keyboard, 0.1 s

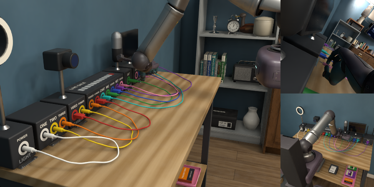R 25 365 1317, -1 87 50, 33 -47 82, 0, tips 18 36 106, 19 54 108, 7 45 63, -10 43 56, -22 42 51. Base. Camera 1196, 0 32 95, 100 0 0

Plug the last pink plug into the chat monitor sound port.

-
